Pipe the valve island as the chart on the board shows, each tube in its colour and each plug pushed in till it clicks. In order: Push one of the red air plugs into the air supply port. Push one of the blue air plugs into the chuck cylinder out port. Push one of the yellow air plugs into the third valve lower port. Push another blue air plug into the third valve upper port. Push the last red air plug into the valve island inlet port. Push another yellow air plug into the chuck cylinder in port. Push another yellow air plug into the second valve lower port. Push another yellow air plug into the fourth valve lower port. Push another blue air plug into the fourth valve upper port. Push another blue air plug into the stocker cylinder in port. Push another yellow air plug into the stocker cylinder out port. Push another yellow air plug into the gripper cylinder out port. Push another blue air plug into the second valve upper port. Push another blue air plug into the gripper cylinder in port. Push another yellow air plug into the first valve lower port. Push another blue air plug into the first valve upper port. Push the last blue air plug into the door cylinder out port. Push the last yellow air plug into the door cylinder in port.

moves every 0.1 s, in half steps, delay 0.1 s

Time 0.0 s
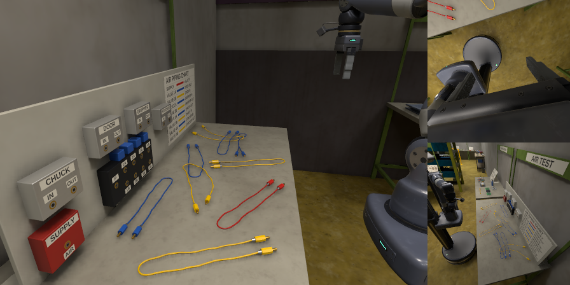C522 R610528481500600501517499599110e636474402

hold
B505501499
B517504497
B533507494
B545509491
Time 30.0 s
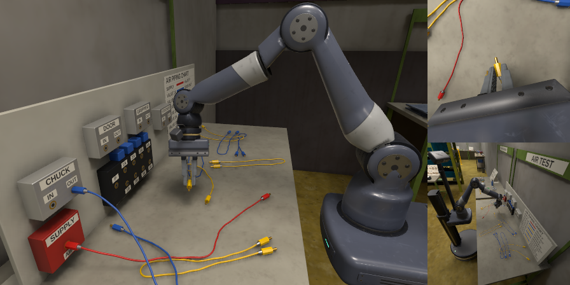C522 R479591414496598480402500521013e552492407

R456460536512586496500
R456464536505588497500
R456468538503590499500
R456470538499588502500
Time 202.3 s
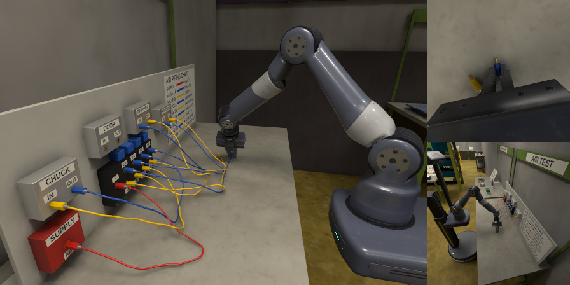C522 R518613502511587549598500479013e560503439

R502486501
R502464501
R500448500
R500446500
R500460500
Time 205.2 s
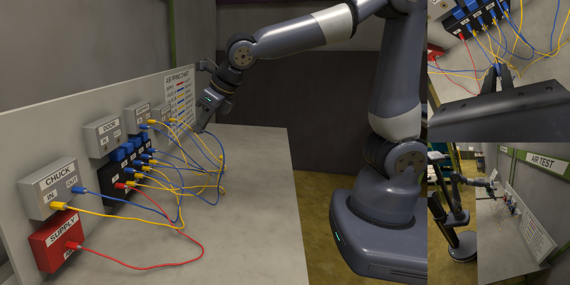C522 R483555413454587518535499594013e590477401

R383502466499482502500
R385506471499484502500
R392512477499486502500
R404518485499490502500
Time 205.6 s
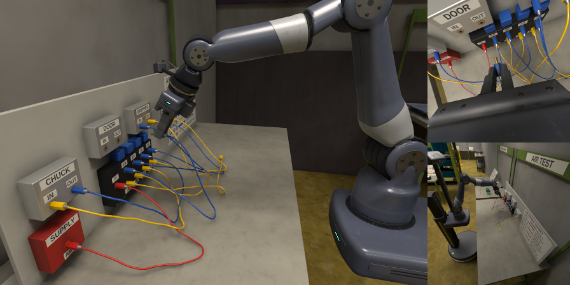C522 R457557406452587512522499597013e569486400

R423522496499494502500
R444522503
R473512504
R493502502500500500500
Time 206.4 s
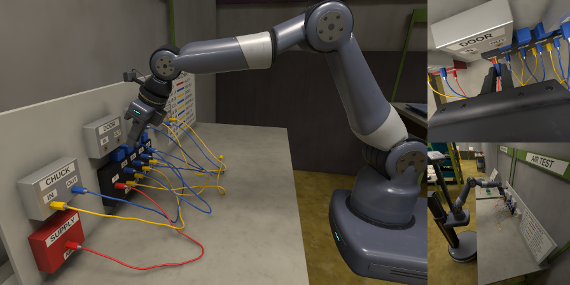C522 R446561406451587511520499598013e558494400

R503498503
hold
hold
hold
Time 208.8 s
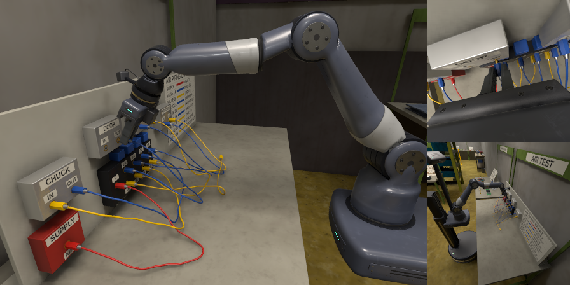C522 R441561410452587511520499598013e552498402

R492496504
R486496504
R484498505
R484498505
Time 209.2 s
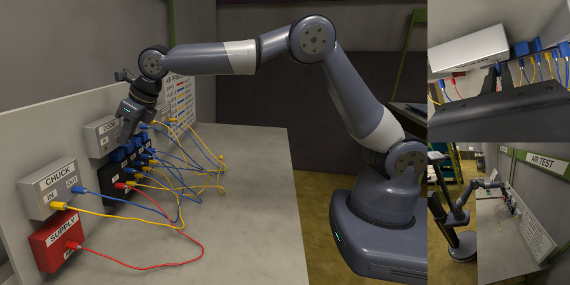C522 R439561410452587511521499598013e550500402

R485498506
hold
R499498502
R508498501
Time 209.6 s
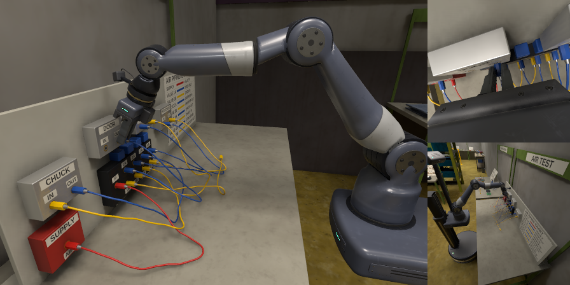C522 R438561411452587511520499598013e550500402

hold
hold
R508496501
hold
R508496501500500500515
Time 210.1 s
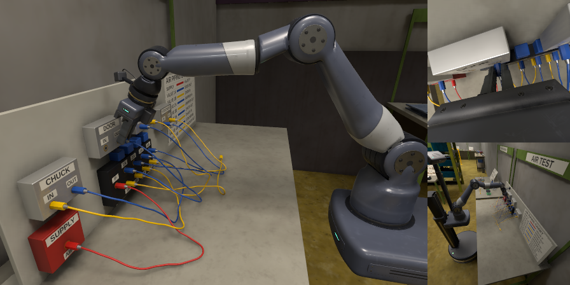C522 R438561411451586511520499598013e551499402

R506496502498500499513
R499496502
hold
R502496501
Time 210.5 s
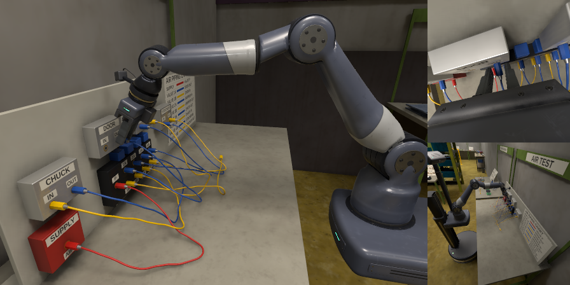C522 R438561411451587510520500598026e551500402

R518476502
R537458504502504501500
R570460519502514501500
R597478536500522500483
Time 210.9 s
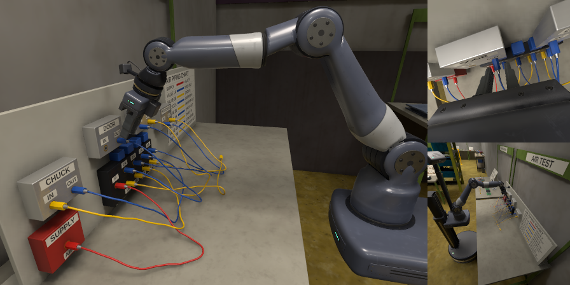C522 R446555412451586513525499597026e558493402

R607502559498532499500
R601524576501540498500
R588542586501542498500
R583548593500544500500
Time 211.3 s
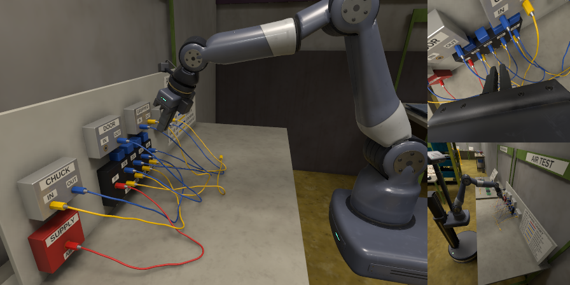C522 R469560430457586527553500585007e573484405

R576552595500546500500
R574552596501546498500
R569554597501546498500
R570556599501546498500
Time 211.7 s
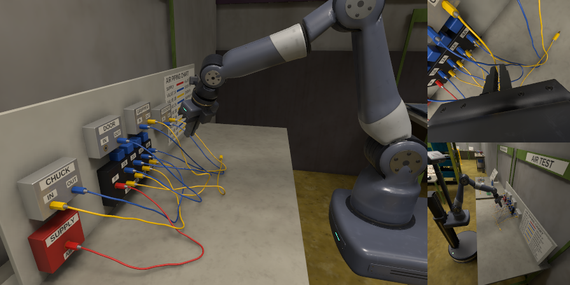C522 R485572450469587539579500562007e576483409

R569556597500546500500
R569554597500546500500
R571556597501546498500
R570554595501544498500
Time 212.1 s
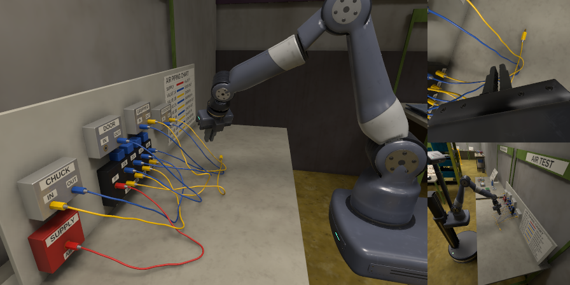C522 R498583469482587546593500536007e573485416

R572554595502546501500
R569552592502544501500
R548556585501540498500
R516554573501532498500
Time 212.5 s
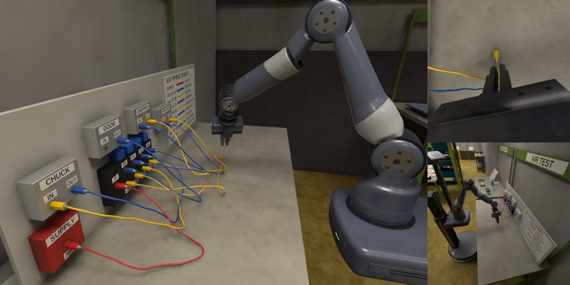C522 R511595489498587550600500504007e568491427

R484544547500518500500
R467528523502506501500
R475514506
hold
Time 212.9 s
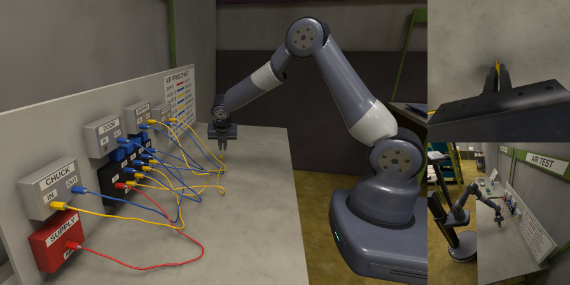C522 R506602496503587550600499496007e561499433

R500498500
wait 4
R501498498
hold
hold
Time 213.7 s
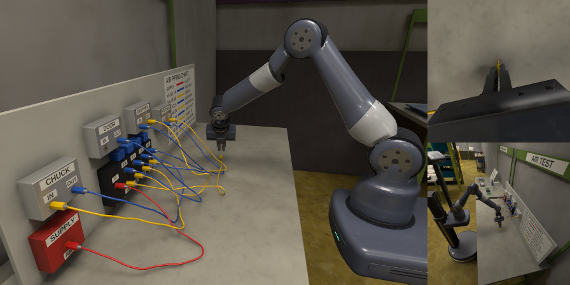C522 R506602495503586550600499496007e561499432

hold
R501500503498500499523
R501502504
R501514504
R502528501
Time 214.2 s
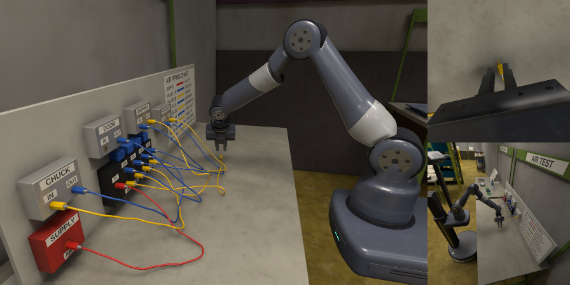C522 R506604496503587550600499496029e560500433

R503534499
R503534499
R500530500
R503524499
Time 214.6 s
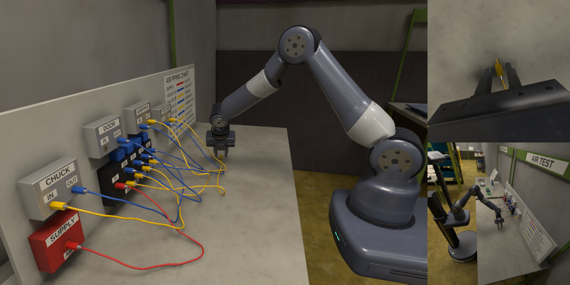C522 R506611496503587550600499496030e557503435

R503512499
hold
hold
R500500500500500500470
hold
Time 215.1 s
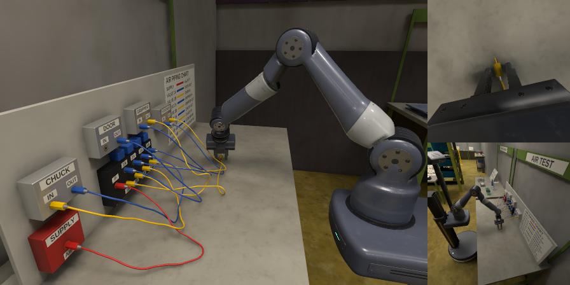C522 R506613496503587550600499496026e556504435

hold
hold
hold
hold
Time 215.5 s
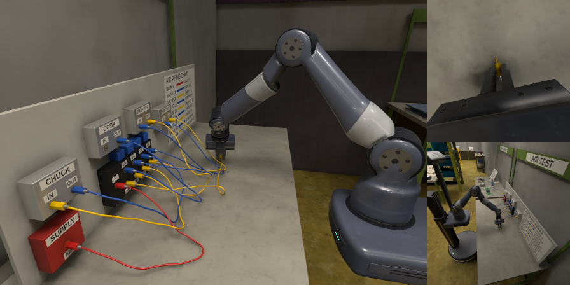C522 R506613496503587550600499496013e556504435

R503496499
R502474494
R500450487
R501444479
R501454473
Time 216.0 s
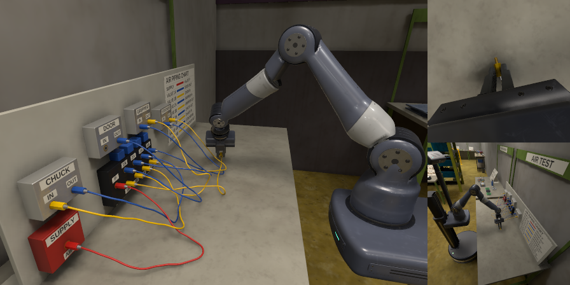C522 R506605494503587550600499496013e559499432

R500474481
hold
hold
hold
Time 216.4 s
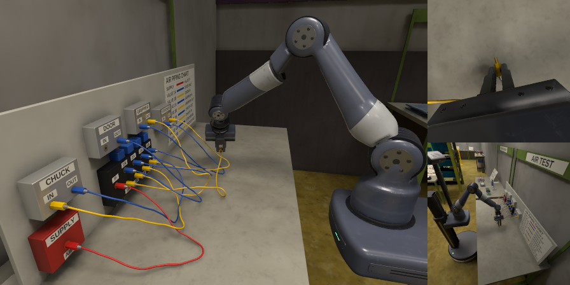C522 R505602491503587550600499496013e561498430

R526496492499496502500
R555494480499492502500
R586492469500488500500
R604492459500484500500
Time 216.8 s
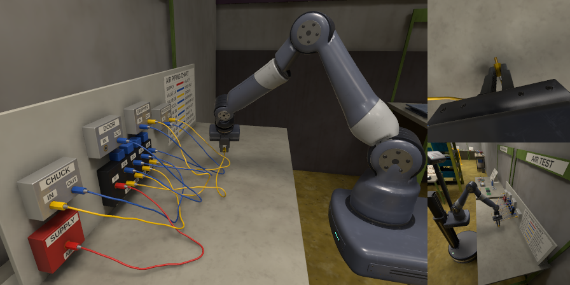C522 R513601488500587550600500500013e568491428

R609482445500478500500
R597474429500472500500
R563460411498464499500
R528450397498460499500
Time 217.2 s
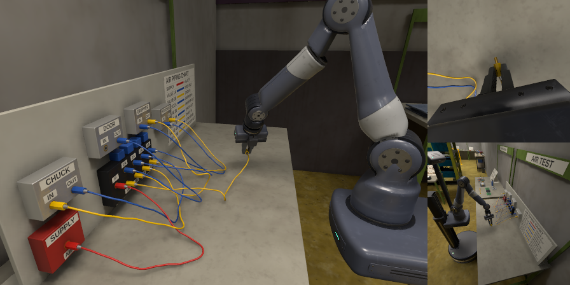C522 R534597475491587549598500519013e587480417

R490444398499460497500
R462440399500460500500
R447440400498460499500
R443442403498460499500
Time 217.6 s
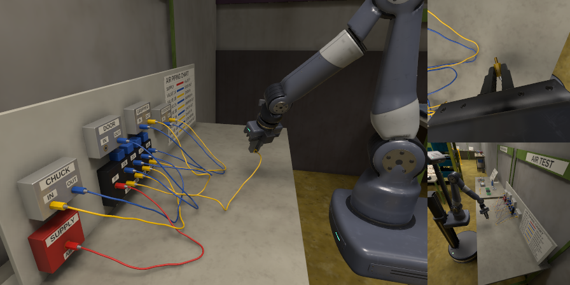C522 R531585453477586545588499547013e602475405

R440440402498460499500
R439440404498462499500
R439440404498462499500
R439442404497460501500
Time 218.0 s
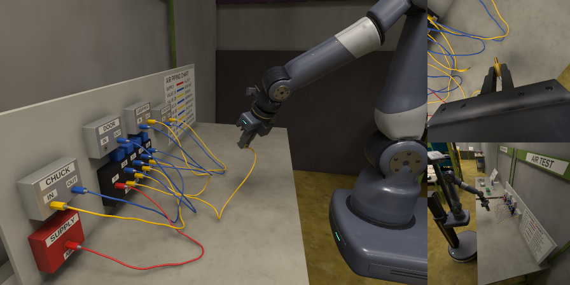C522 R519572433466587536572499570013e608474401

R433444404497462501500
R427448408498464499500
R416458417498466499500
R407466425499470502500
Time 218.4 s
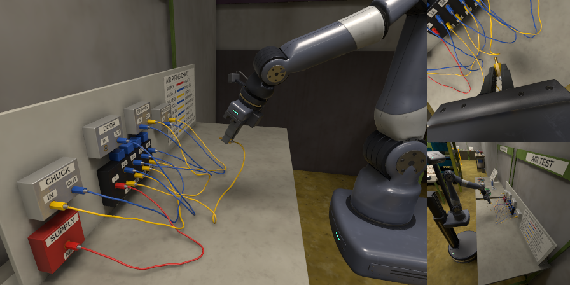C522 R505561413458587525550499587013e604475400

R397476436499474502500
R392482445500478500500
R388492457498482499500
R388498463497484501500
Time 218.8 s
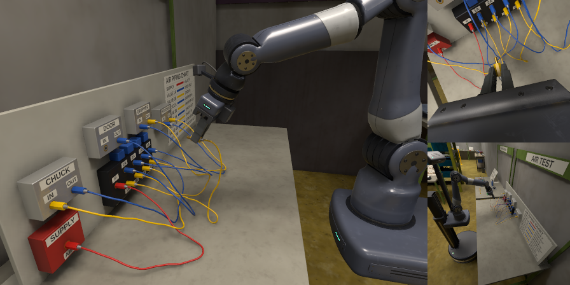C522 R480556399454587517533499595013e586479398

R387502467499486502500
R388504469499486502500
R394510478499488502500
R407514488499492502500
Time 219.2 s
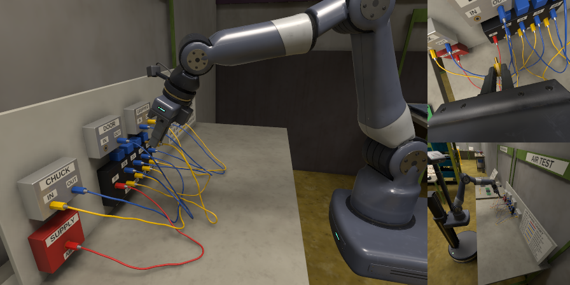C522 R459557393453587512524499597013e565488395

R427518497499494502500
R449520502
R475512504
R493502502
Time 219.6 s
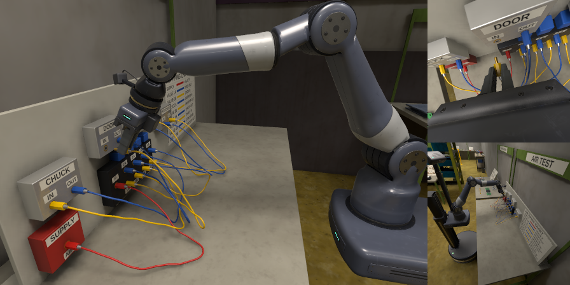C522 R444561392452587510520500598013e555496394

hold
hold
hold
hold
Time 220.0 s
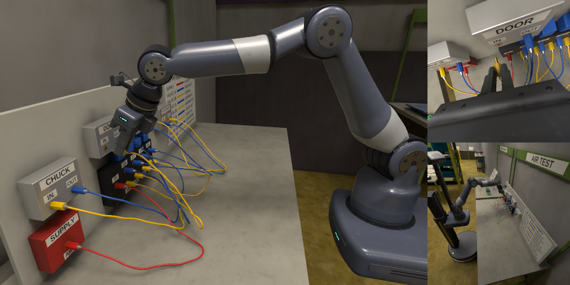C522 R444561392452587510521500598013e555496394

R496498511499500497500
R489498522499500496500
R486500523500500494500
R488498517499500496500
R488498511
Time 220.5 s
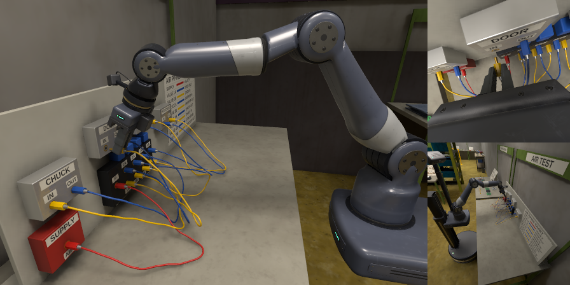C522 R441561395455589510521499598013e551500396

R487498506
R488498504
R488498504
hold
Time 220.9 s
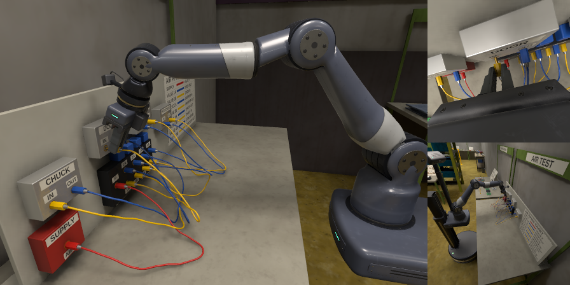C522 R438561396455589510520499598013e548503396

R497500503
hold
hold
R494500504
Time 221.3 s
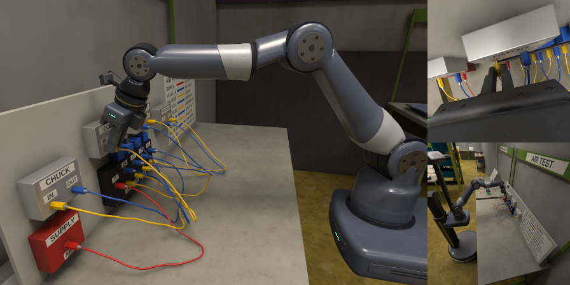C522 R437561397455589510520499598013e547503396

R487500506
R483500507
R481500506
R485500506
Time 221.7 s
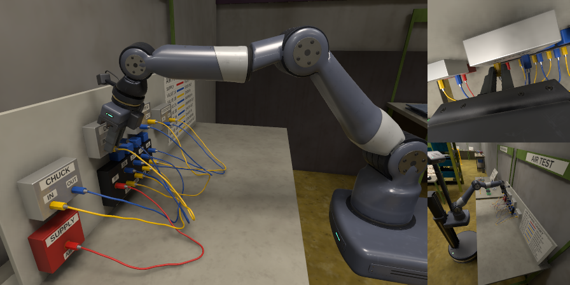C522 R436561397456589510520499598013e545506396

R490500505
R497500503
R506500502
hold
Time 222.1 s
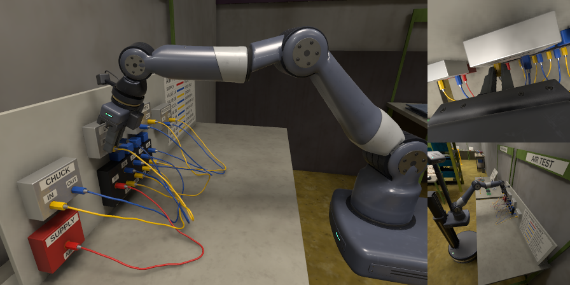C522 R436561397455589510520499598013e546505396

hold
R506500502
hold
R506500502501500498514
R503500503
R499498504
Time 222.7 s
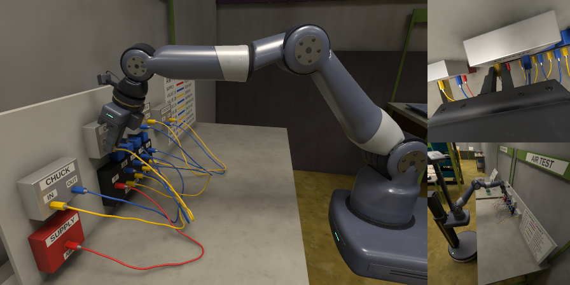C522 R436561397455589510520499598025e546504396

hold
R502494501
R515476501
R527460507499500502500
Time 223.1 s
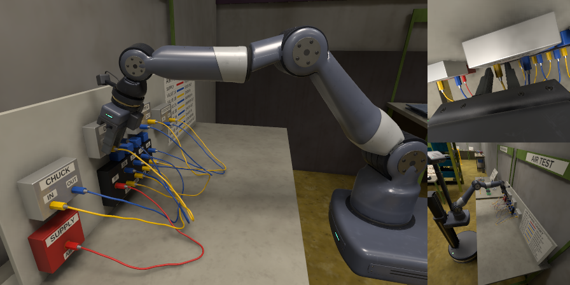C522 R436561397456589510520499598027e547504396

R553458526
R577466547499500502523
R591474562
R596484567499500502500
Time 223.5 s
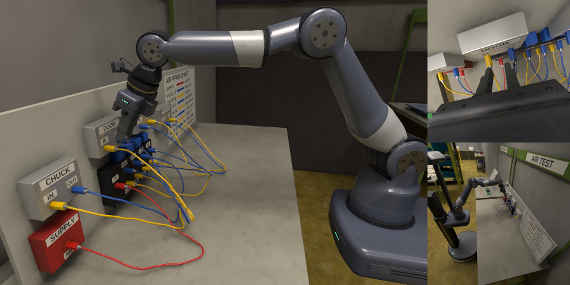C522 R448553404454588510520500598034e561491400

R597488570501502503500
R597488570501502503500
R595488569501500503500
R590490566501500503500
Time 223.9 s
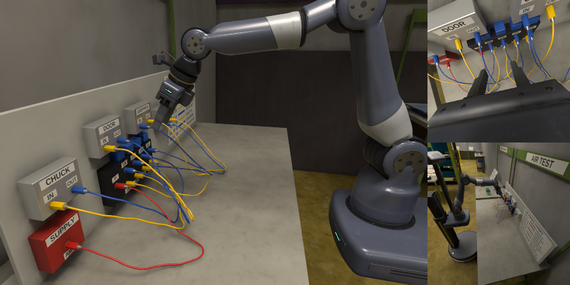C522 R471550421452587511520499598050e581480405

R568492548
R548494535500500500500
R523498518
hold
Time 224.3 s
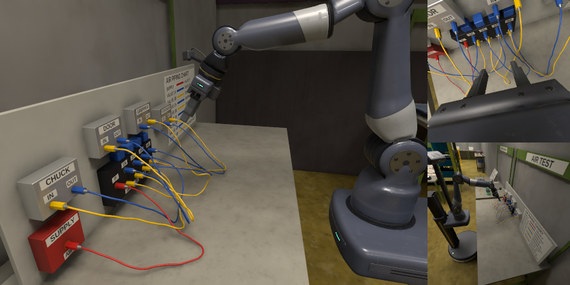C522 R482549428451586511520500598050e590477406

hold
hold
hold
hold
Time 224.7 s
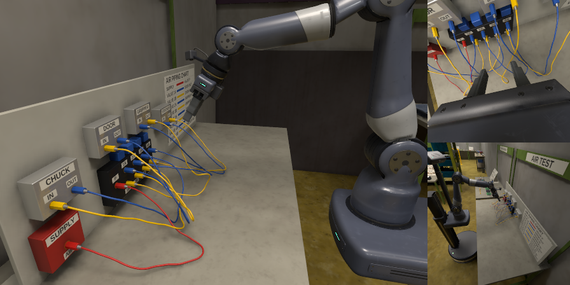C522 R482549428451587511520499598050e590477406

hold
hold
hold
hold
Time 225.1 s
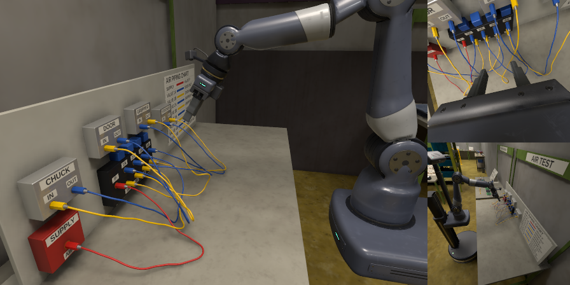C522 R482549428451587511520499598050e590477406

hold
hold
hold
hold
